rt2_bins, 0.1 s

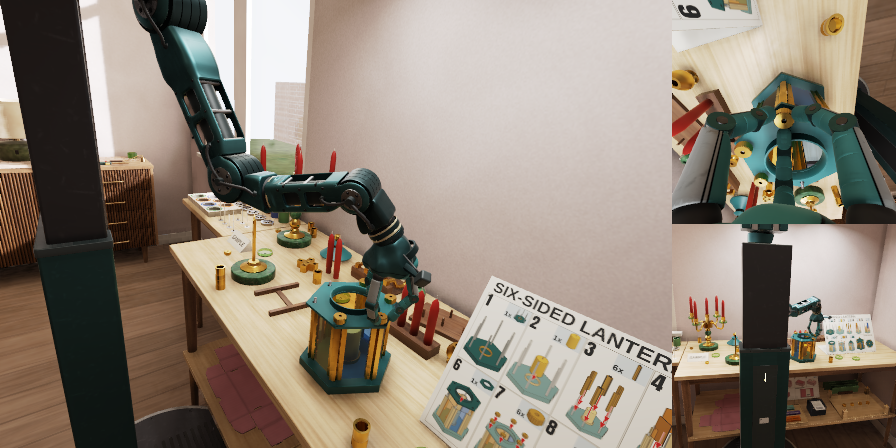R 335 -419 175, 0 0 -100, -76 64 0, 23, tips 0 -20 151, 17 10 152, -17 10 152. Base. Camera -101 -814 544, 58 75 -33, 81 -58 9

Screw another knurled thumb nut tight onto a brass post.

0 128 128 130 128 128 167 210 128 127 128 130 129 129 126 129 128 128 128 128
